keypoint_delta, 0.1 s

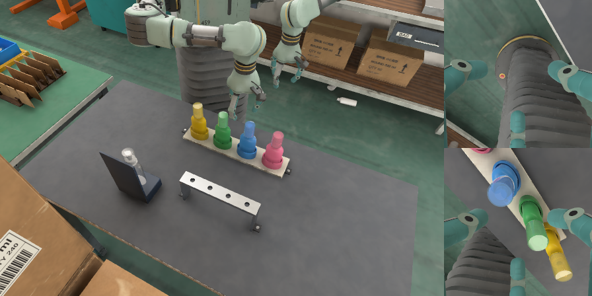R 70 630 658, 0 100 -1, -100 0 2, 68, tips 0 -42 147, 36 21 147, -36 21 147. L 227 656 845, 0 100 0, -54 0 -84, 70, tips 0 43 147, 37 -21 147, -37 -22 147. Base. Camera 861, 1 79 62, 100 -1 0

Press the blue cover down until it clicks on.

R461484512505501500496501500t500499500i501500500m499500500 L499500500500500500500499500t500500500i500500500m500500500 B500500500
